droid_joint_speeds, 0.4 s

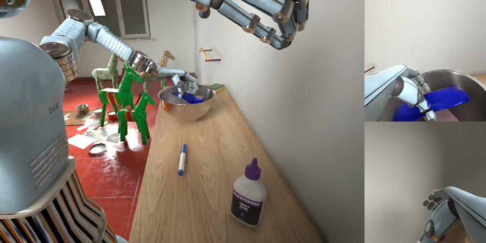R joints 100 66 -38 120 66 -100 130, 555 -87 423, 36 69 -63, 81 -56 -14, 108, tips 16 23 126, 25 155 127, 7 155 127, -11 156 122, -28 156 103. L joints 88 123 -105 134 22 -36 118, 478 418 118, 25 -27 -93, -84 -54 -7, 55, tips 16 -53 128, 25 -124 127, 6 -125 127, -11 -126 122, -28 -127 106. Torso joints 302. Camera 461 -409 426, -1 88 -48, 100 -1 -4

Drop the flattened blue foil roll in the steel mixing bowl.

[0.00, 0.00, 0.00, 0.00, 0.00, 0.00, 0.00, 0.00, 0.000, 0.000, 0.000, 0.000, 0.000, 0.000, 0.000, 0.000, 0.000, 0.000, 0.000, 0.000, 0.000, 0.000, 0.000, -0.02, -0.05, -0.08, -0.04, -0.16, 0.06, 0.11, 0.51, 0.000, 0.000, 0.000, 0.000, 0.000, 0.000, 0.000, 0.000, 0.000, 0.000, 0.000, 0.000, 0.000, 0.000, 0.000, 0.000]
